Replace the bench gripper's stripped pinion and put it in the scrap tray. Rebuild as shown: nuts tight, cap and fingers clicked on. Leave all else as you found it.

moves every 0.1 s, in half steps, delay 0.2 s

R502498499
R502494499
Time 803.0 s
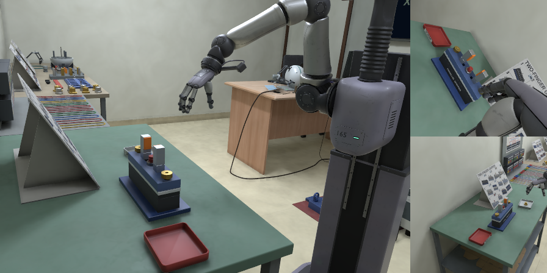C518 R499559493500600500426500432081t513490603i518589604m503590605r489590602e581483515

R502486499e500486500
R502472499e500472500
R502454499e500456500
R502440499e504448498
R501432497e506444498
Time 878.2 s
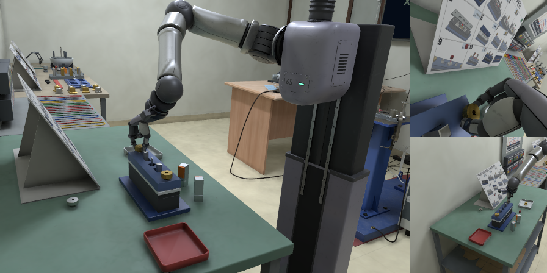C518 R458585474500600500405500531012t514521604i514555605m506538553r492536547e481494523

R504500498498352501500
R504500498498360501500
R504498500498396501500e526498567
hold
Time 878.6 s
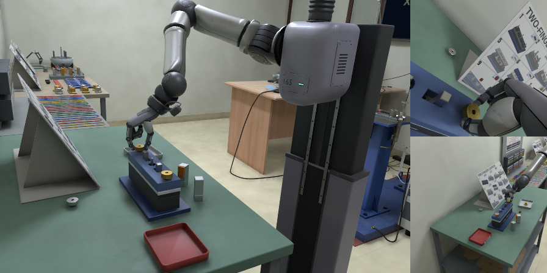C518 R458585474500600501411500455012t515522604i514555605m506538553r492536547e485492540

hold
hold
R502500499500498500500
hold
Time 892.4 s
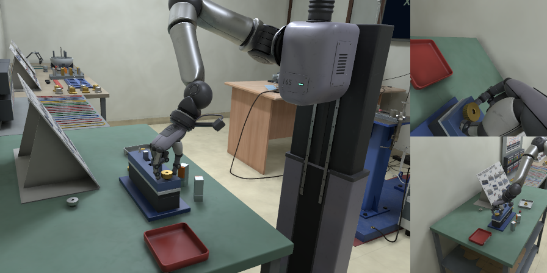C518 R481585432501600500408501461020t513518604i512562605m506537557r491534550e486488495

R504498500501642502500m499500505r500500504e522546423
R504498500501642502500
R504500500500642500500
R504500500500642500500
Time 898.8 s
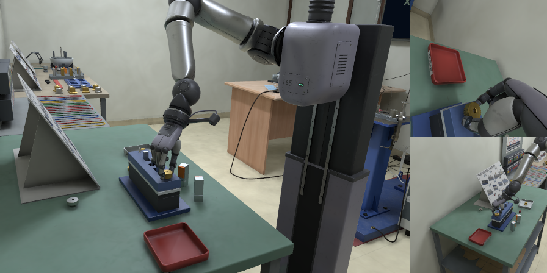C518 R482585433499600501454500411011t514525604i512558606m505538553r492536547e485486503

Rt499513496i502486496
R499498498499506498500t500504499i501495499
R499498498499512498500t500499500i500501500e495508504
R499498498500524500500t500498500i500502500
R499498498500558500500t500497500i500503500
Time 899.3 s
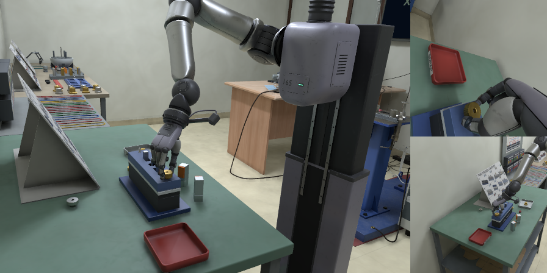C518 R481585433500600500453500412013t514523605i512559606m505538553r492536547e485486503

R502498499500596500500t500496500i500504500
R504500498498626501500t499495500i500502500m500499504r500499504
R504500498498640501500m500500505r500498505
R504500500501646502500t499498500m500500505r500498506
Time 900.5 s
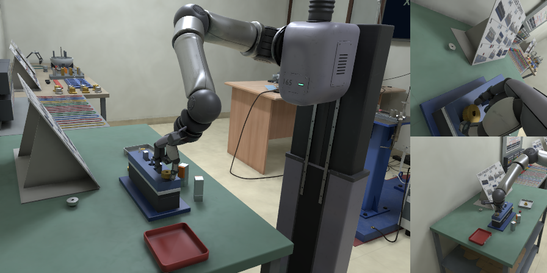C518 R481585432500600500448500585020t513517605i512562606m505536562r492534555e492502477

R504500500500646500500
R503498501500646500500
R503498501500646500500
R501498502500646500500
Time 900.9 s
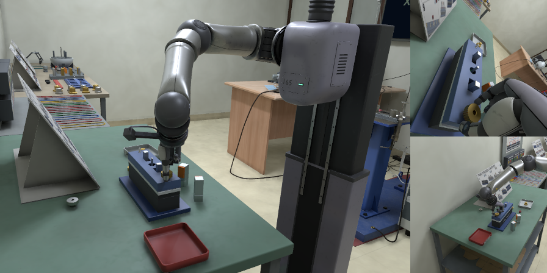C518 R481585432500600500525500597020t513517605i512562606m505536562r492534555e493511474

R501498502500646500500
R501498502499646498500
R500498500499646498500
R502498499499646498500
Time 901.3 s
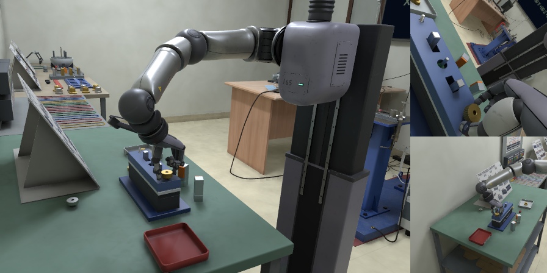C518 R481585432499600500581501559020t513517605i512562606m505536562r492534555e489515480

R502498499500646500500
R503496501500648500500
R503496501499648498500
R504496500497648499500
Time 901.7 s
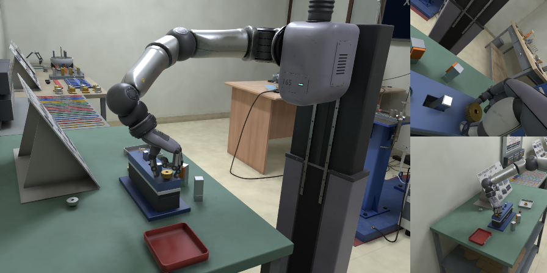C518 R481586432499600501599501484020t513517605i512562606m505536562r492534555e482513496

R504496500497640499500
R506494499496602500500
hold
R504496500497524499500
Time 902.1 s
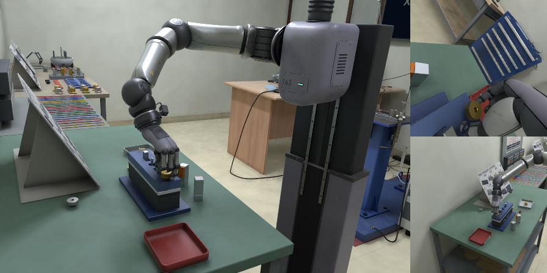C518 R481585433499600501561501421020t513517605i512562606m505536562r492534555e479506512

hold
hold
hold
R504498498500498500500t499505500i500494500
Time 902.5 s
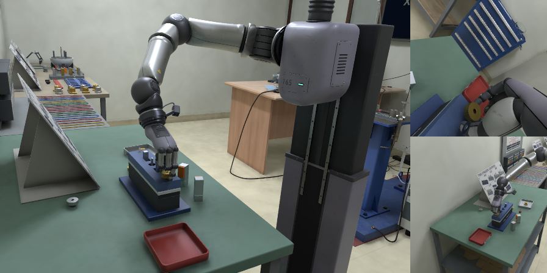C518 R481585433500600500553500415020t513517605i512562606m505536562r492534555e479505514

R504498498500496500500
R504498498500494500500t500505500i501494500
R502498499500492500500t500505500i500499500
R502500499500492500500t500505500
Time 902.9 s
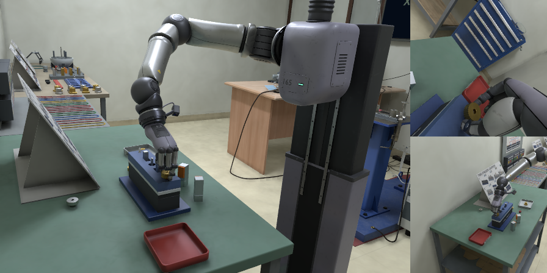C518 R481585432500600500554500416013t512522605i513559606m505536562r492534555e479505514

R502500499500492500500t500502499i500494498
R502500499500490500500t501507498i502486497m500500498r500500499
R502498499501482502500t501514495i503481494m500500497r500500497
R502498499501446502500t501516495i503481494
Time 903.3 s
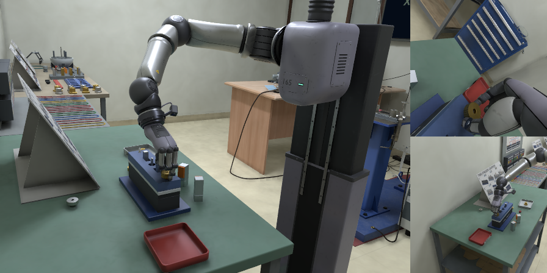C518 R481585432500600500557500418012t513523604i512558605m505536562r492534555e479506513

R503498501501408502500t501516495i503481494m500500497
R503498501500376500500r500500498
R503498501500362500500m500500497r500500498
R503498501500356500500r500500498
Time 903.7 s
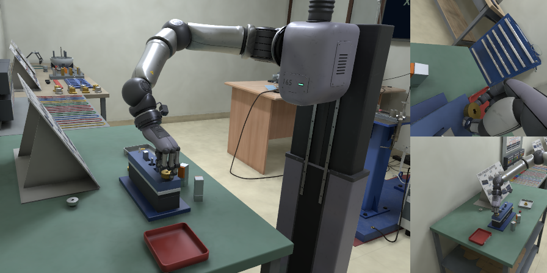C518 R481585432499600500584501446011t513524604i513557605m505536558r492534552e479510507

R503498501502354499500
R503498501502352499500m500500498r500500498
R503498501502352499500
R503498501502354499500
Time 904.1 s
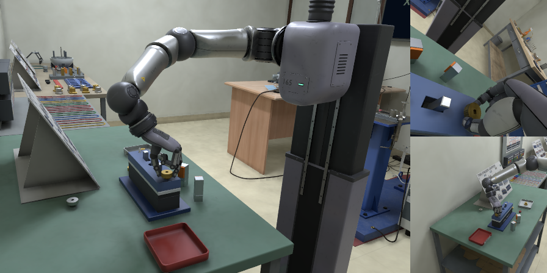C518 R481585432499600499598501521011t513524604i513557605m505536556r492534550e485515488

R503498503503354501500m500501498r500501498
R503498501503354501500
R501498502503354501500
R501498502502354499500
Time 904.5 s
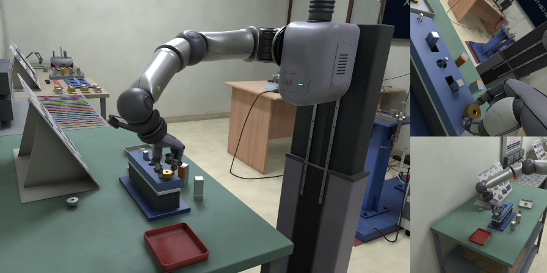C518 R481585432500600500545501589012t512523604i513556605m505537553r492535547e492515476

R501498502500354500500i502483495r500501500
R501498502500354500500
R501498502500354500500
R501498502501354502500
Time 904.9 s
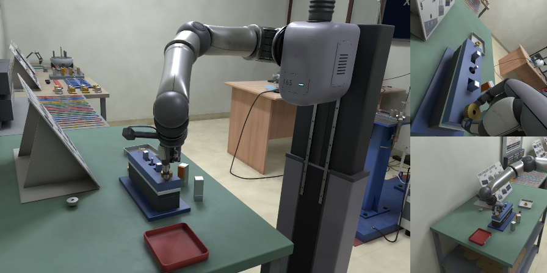C518 R481585432500600499468501595012t513522604i512555605m505537553r492536547e492508475

R503498501501354502500
R503498501500354500500
R503500501502354499500
R503500501502354499500
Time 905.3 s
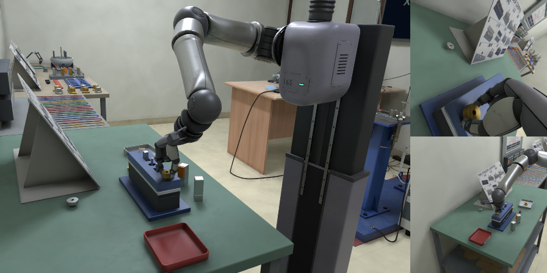C518 R481585432500600500410500544012t513522604i512555605m505537553r492536547e490499481

R503500501500354500500
R503500501500354500500
R503500501500354500500
R503500501500354500500
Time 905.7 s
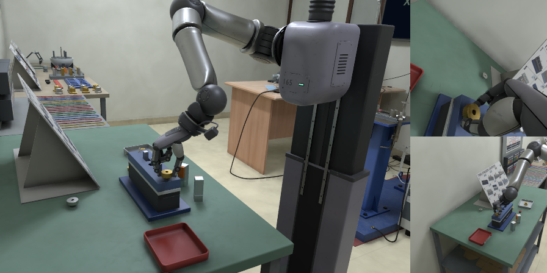C518 R481585432500600500403500476012t514522604i512555605m505537553r492536547e486491492

R503500501500360500500t499518495
R503500503500398500500
R502498504500440500500
R501500502
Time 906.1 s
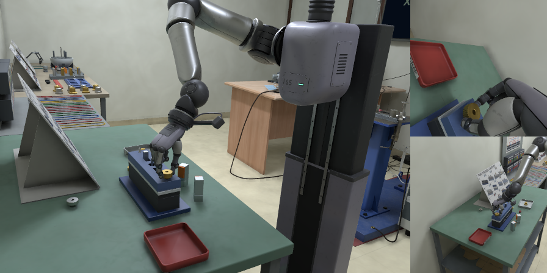C518 R481585432499600500445500417011t513523604i512556606m505537553r492536547e485487503

Ri503481494
hold
hold
R500500500499504498500t499512497i502486496
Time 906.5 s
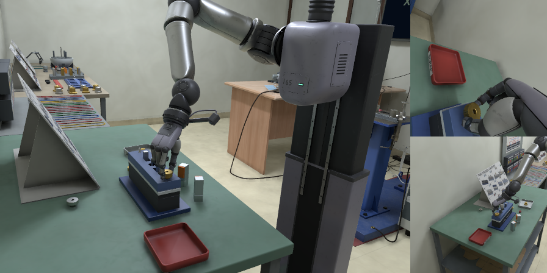C518 R481585432499600500455500411011t513524604i512557606m505537553r492536547e485486504

R500498500499508498500t500504499i501495499
R500498500499514498500t500499500i500501500
R500498500500524500500t500498500i500502500
R500500500500560500500t500497500i500503500e498514481
R499500498500598500500t500496500i500503500
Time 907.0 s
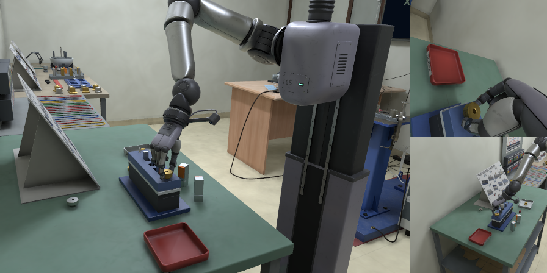C518 R481585433500600500450500413014t513522604i512559606m505537553r492536547e485487504

R502500499500628500500t500495500i500504500m500499504r500499504
R504498498500642500500t500497500i500502499m500500505r500498505
R504498500500646500500m500500505r500498505e520532413
R504498500500648500500i501499500m500500505r500499504
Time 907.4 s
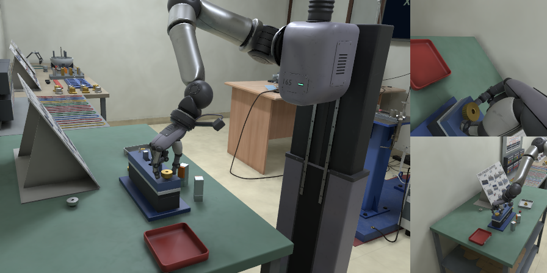C518 R481585432500600500407500464020t513517604i512562605m505537557r492534551e486489496

R504498500501648502500m500500504r500500503
R504498500503650501500i500499500m500500503
R506498499502648499500m500500502
R506498499500648500500r500500501
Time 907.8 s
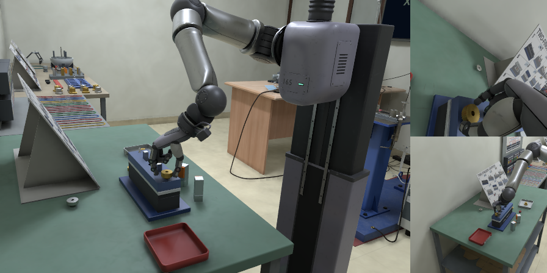C518 R481585433500600499406500533020t513517604i513562606m505537561r492534554e489496483

R506500499500648500500
R504500500500648500500
R504500500500648500500
R503498501500648500500
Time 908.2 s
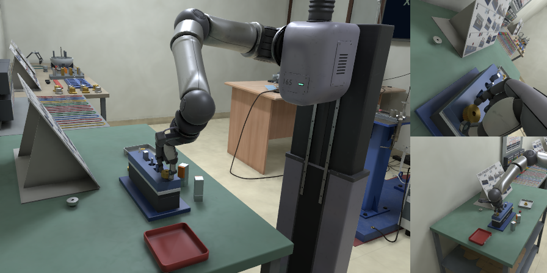C518 R481585432500600499459500591020t513517604i513562605m505537562r492534555e492505476

R503498501500648500500
R503498501499646498500
R501498502499646498500
R501498502499648498500
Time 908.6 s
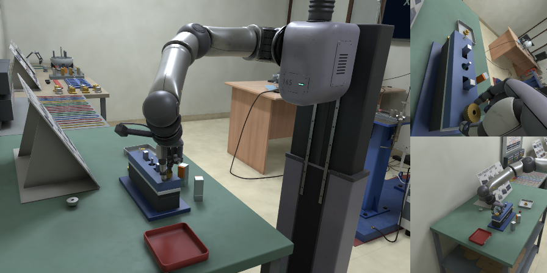C518 R481585432499600499546501589020t513517604i513562605m505537562r492534555e492513475

R500498500502648499500
R500498500502648499500
R503498501502648499500
R503498501499648498500
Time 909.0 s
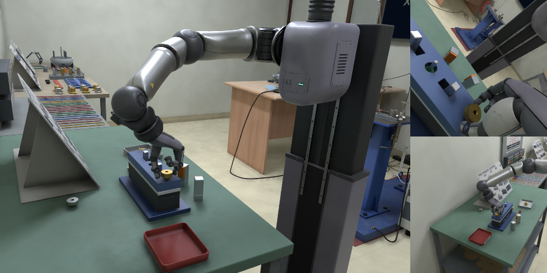C518 R481585432499600500592501538020t513517604i513562605m505537562r492534555e487515484

R503496501497650499500
R503496501497642499500
R504494500497604499500
R506494499497560499500
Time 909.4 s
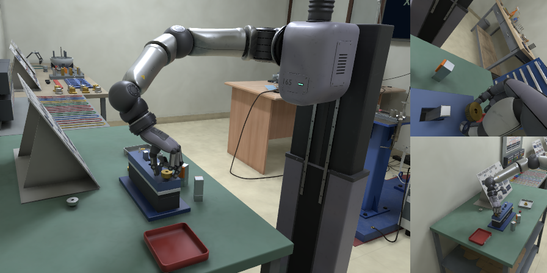C518 R481585433499600501588501452020t513517604i513562605m505537562r492534555e480512503

R506496498
hold
R502500499
R501500502500500500500
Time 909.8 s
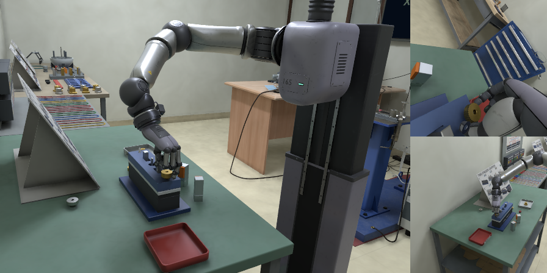C518 R481585432500600500578500438020t513517604i513562605m505537562r492534555e479510509

hold
R502498499
Rt500505500i500495500
R504498498500496500500
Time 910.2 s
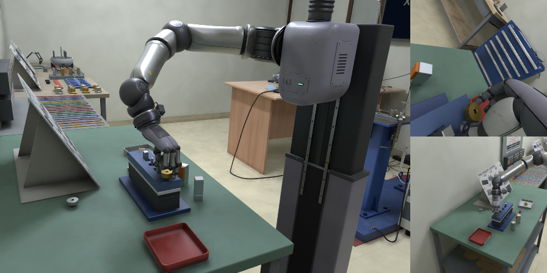C518 R481585433500600500578500438020t513517604i513562605m505537562r492534555e479510509

R504498498500494500500t500505500i500495500
R502498499500492500500t500504500i500501500
Rt499504500i500501500
R502498499500492500500t500503499i501494499
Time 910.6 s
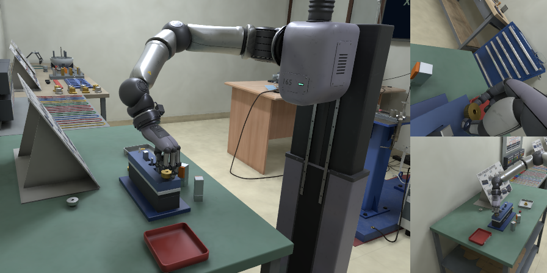C518 R481585432500600500580500440014t513522605i512560606m505537562r492534555e479510509

R504498498500492500500t501508498i502486497m500500498r500500498
R504500498500488500500t501514496i502481495m500500497
R502500499501466502500t501515495i502482494r500500497
R503500501501426502500t501517495i503482495m500500497
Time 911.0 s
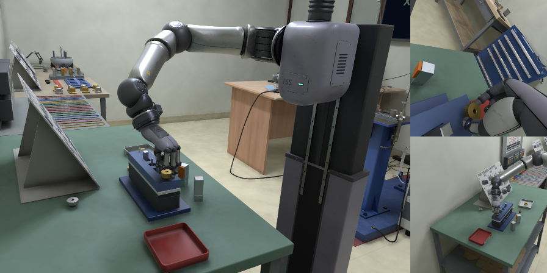C518 R481585432500600500583500444011t513523604i512557605m505537560r492534554e479510508

R500498500501390502500t501516495r500500498
R502498499500366500500m500500497r500500498
R503498501502356499500i502482494r500500498
R503500501502352499500
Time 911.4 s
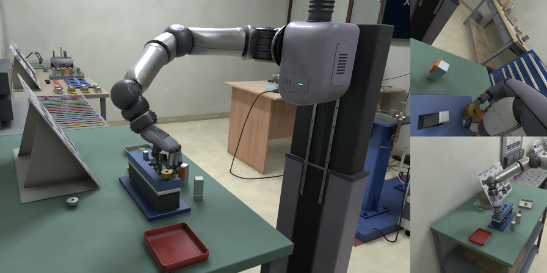C518 R481585432499600500599501488011t513524604i513557606m506537557r492534551e482514496

R503498501502352499500m500500498r500500498
R503498501503352501500
R503498501501352502500
R503498501501352502500m500500498r500501498
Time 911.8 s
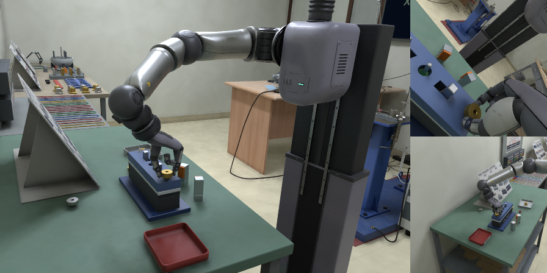C518 R481585432500600499572500570011t513523604i512556605m506537555r492534549e489516480

R503498501502352499500
R503498501503352501500
R503498501503352501500
R501498502500352500500i503484495m500501499r500501500
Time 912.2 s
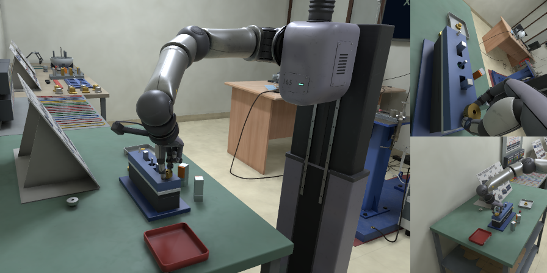C518 R481585432500600500500500600011t514523604i512556605m506537553r492535547e493511475

R501498502500352500500
R501498502502352499500
R501500502501354502500
R501500502500354500500
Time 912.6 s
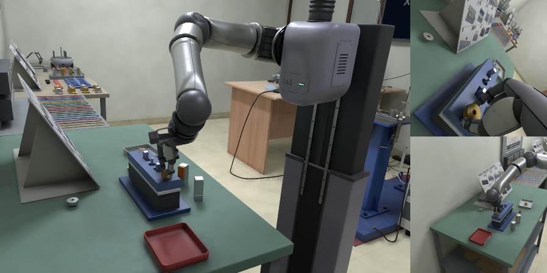C518 R481585432500600500435500576012t514522604i513555605m506538552r492536547e491502478

R501500502500354500500
R501498502502352499500
R501498502502352499500
R503500501500352500500
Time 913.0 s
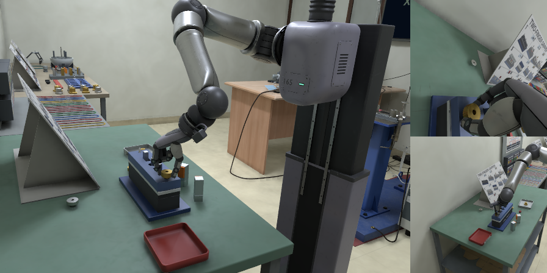C518 R481585432500600500400500507012t514522604i513555605m506538552r492536547e488494487

R503500501500352500500
R503500501500352500500e484482585
R503498503500376500500
R503498503500418500500
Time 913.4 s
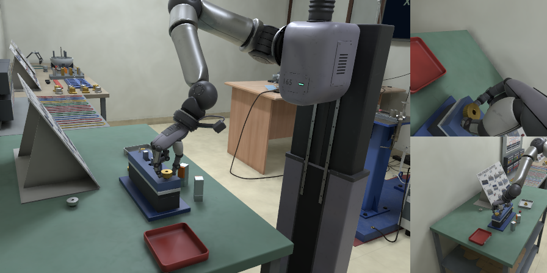C518 R481585432499600501433500426012t514522604i513555605m506538552r492536547e485488500

hold
hold
hold
hold
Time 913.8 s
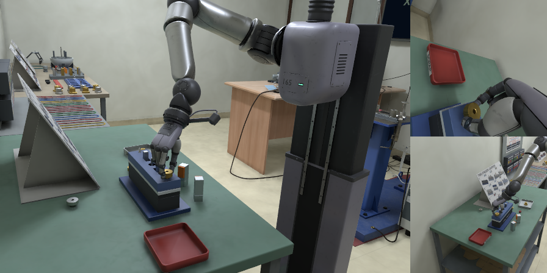C518 R482585432499600501455500411011t514524604i513557605m506538552r492536547e484487505

hold
R500496500t501518494i503480493
R500492500
R500490500t501519494
R500488500
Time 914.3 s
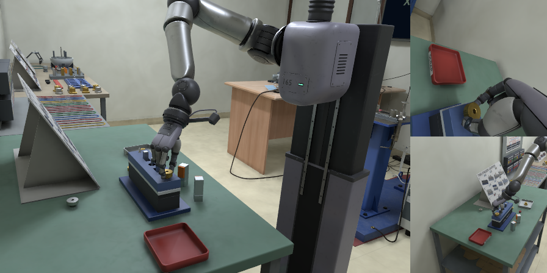C518 R481585433499600501455500411011t513524604i515557605m506538552r492536547e484487505

hold
hold
R502496499
hold
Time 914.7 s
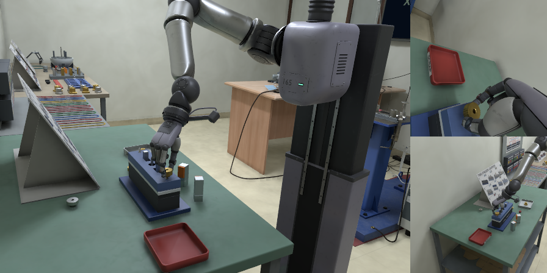C518 R481583433499600500454500411011t513524604i515557605m506538552r492536547e485486505

hold
R504484498t503517495i501481494
R506472498500504500500t502516495i500482494
R521470498500516500500t503516495i500483494
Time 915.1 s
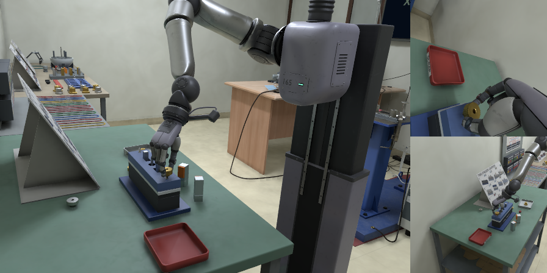C518 R481583433500600500454500411011t513524604i515557605m506538552r492536547e485485505

R540480496500532500500t502515495i501484495
R566502491500552500500i502485496
R585526490500568500500t500515496
R597552489500578500500
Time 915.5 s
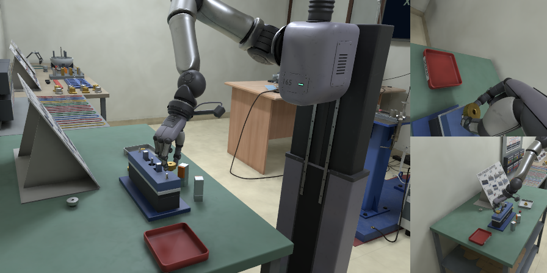C518 R487580432500600500439500421011t515523604i512557605m506538552r492536547e486483503

R599570488498582501500t500514496e513582383
R591586489498574501500
R577592491498564501500
R557590495500546500500
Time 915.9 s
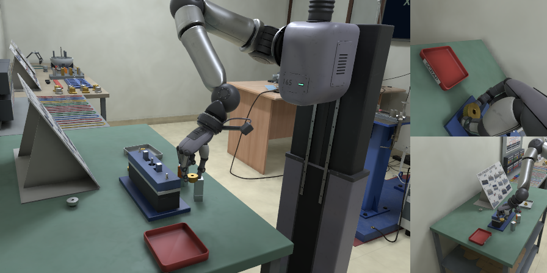C518 R500589430500600500414500449012t515523604i512557605m506538552r492536547e488494487

R540582496500530500500
R523568499500516500500
R511554500
R504538500
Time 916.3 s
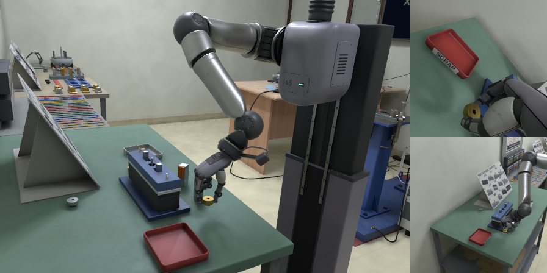C518 R508604430500600500405500469012t515523604i512557605m506538552r492536547e492507476

R503526501
hold
Rt499514496
hold
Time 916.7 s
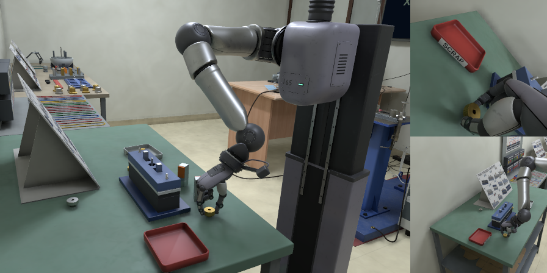C518 R508608430500600500405500469012t514523604i512557605m506538552r492536547e493511474

R500500500
hold
hold
hold
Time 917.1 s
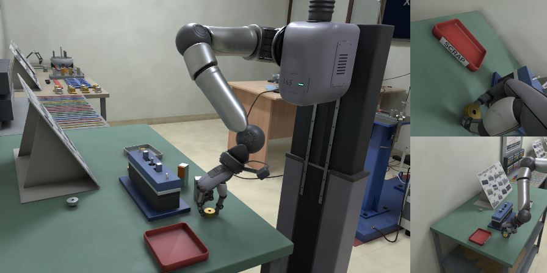C518 R508609430500600500405500469012t514523604i512556605m506538552r492536547e493511474

Rt500510497i502489497
Rt500504499i501496499
R502498499t500499500i500501500
Rt500498500i500502500
Rt500497500i500503500
Rt500496500i500504500
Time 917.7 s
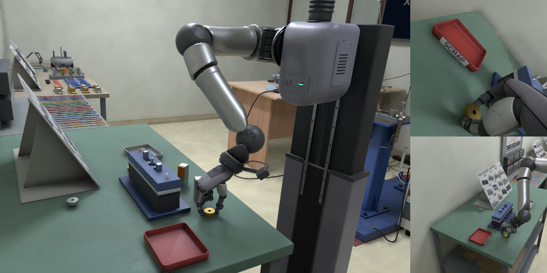C518 R508608430500600500405500469015t514521605i512558606m506538552r492536547e493511474

Rt500494500i500506500m500499504r500499504
Rm500498506
Rt499496500m500499507r500499505
Rm500500505r500499504
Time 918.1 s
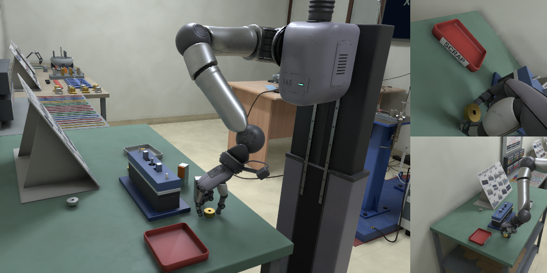C518 R508608430500600500405500469023t513515605i512564606m506536557r492535551e493511474

R501494502m500501504r500499504
R501482502
R500468500
R502460499
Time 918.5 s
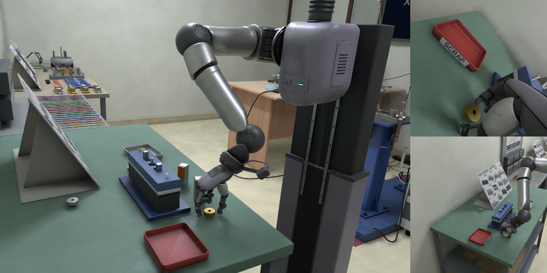C518 R508608430500600500405500469025t513514605i512565606m506537561r492534555e493511475

R502460499
R502472499
hold
hold
